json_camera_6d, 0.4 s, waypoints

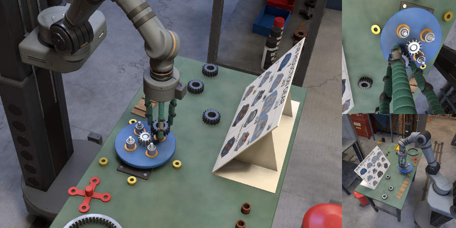R -32 34 1456, -3 72 70, -85 35 -40, 54. Base. Camera 1135, 3 -72 -70
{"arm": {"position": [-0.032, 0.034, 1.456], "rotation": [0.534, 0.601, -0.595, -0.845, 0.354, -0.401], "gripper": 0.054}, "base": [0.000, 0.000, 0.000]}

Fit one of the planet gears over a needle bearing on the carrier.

{"arm": {"position": [-0.033, 0.037, 1.461], "rotation": [0.530, 0.601, -0.598, -0.848, 0.351, -0.398], "gripper": 0.046}, "base": [0.000, 0.000, 0.000]}
